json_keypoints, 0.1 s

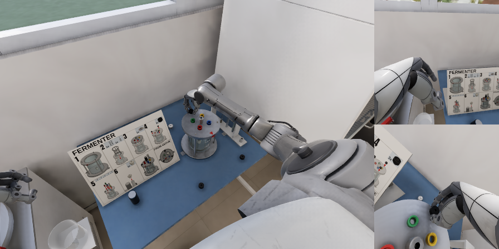R 672 -446 966, -1 1 -100, 98 21 -1, 18, tips 16 35 133, 26 70 136, 6 67 134, -11 45 62. L 538 202 1123, 12 -56 -82, -98 -21 0, 18, tips 16 -27 122, 18 -75 123, 7 -47 80, -11 -43 71. Base. Head -34 48. Camera 121 -45 1618, 55 -37 -75, -56 -83 0
{"right": {"points": [673.6, -447.0, 1086.0, 653.7, -450.3, 966.3, 690.4, -442.4, 965.8], "thumb": [16.0, 34.6, 133.2], "index": [26.3, 69.7, 135.5], "middle": [5.9, 67.0, 134.1], "ring": [-10.7, 44.8, 62.4]}, "left": {"points": [523.3, 268.8, 1221.7, 519.1, 198.2, 1122.9, 556.1, 206.0, 1123.0], "thumb": [15.8, -27.0, 122.4], "index": [17.6, -74.8, 123.3], "middle": [7.0, -47.2, 80.0], "ring": [-10.6, -43.3, 71.2]}, "base": [0.0, 0.0, 0.000], "head": [-0.592, 0.838]}

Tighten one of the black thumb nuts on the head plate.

{"right": {"points": [673.1, -445.4, 1086.9, 661.6, -441.5, 967.0, 683.6, -448.1, 966.9], "thumb": [16.5, 50.5, 128.3], "index": [24.3, 57.7, 132.6], "middle": [6.0, 61.4, 132.0], "ring": [-10.7, 45.8, 60.4]}, "left": {"points": [523.5, 269.3, 1221.4, 519.6, 198.6, 1122.7, 556.2, 206.3, 1122.9], "thumb": [16.1, -27.1, 122.4], "index": [17.9, -74.6, 123.4], "middle": [7.0, -47.2, 80.1], "ring": [-10.6, -43.9, 71.1]}, "head": [-0.591, 0.838]}
